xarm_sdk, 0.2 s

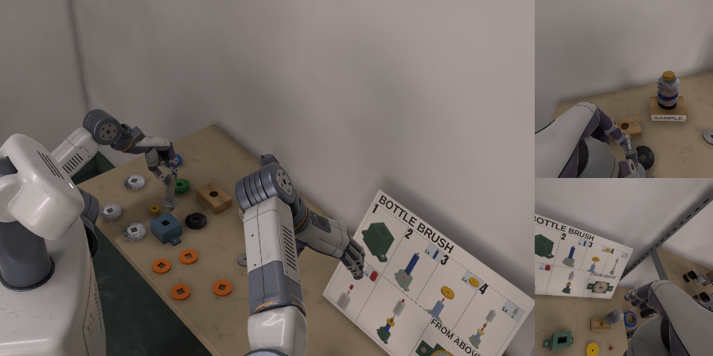R 518 59 1214, 0 0 -100, 100 0 0, 96, tips 15 -12 123, 21 106 124, 4 106 125, -13 107 122, -28 104 102. L 251 598 978, 31 -29 -91, -72 -69 -2, 4, tips 16 -32 124, 17 -58 125, 7 -45 63, -10 -43 56, -22 -41 51. Base. Camera 299 -742 2116, 11 75 -65, 99 -12 3
right.set_servo_cartesian([517.6, 58.8, 1213.7, -180.0, -0.1, 90.0])
right.set_gripper_position(850)
right.move_thumb(15.0, -12.0, 123.1)
right.move_index(21.1, 105.6, 124.2)
right.move_middle(4.0, 106.3, 125.3)
right.move_ring(-12.5, 106.7, 121.6)
right.move_little(-28.1, 104.4, 102.2)
left.set_servo_cartesian([251.3, 598.0, 977.8, -178.5, -25.1, -46.6])
left.set_gripper_position(40)
left.move_thumb(16.0, -32.4, 124.2)
left.move_index(16.5, -58.4, 125.4)
left.move_middle(6.8, -45.4, 62.6)
left.move_ring(-9.8, -42.6, 56.3)
left.move_little(-21.5, -41.4, 50.7)
base.move(0.0, 0.0, 0.0)

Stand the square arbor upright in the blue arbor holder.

right.set_servo_cartesian([517.7, 58.6, 1213.5, -180.0, 0.0, 90.0])
left.set_servo_cartesian([237.0, 584.9, 969.4, -178.6, -25.9, -54.1])
left.set_gripper_position(0)
left.move_thumb(18.0, -44.2, 120.5)
left.move_index(18.0, -47.5, 121.5)
left.move_middle(6.8, -44.9, 63.0)
left.move_ring(-9.9, -42.9, 56.4)
left.move_little(-21.2, -41.5, 50.5)
base.move(-0.1, 0.0, 0.0)
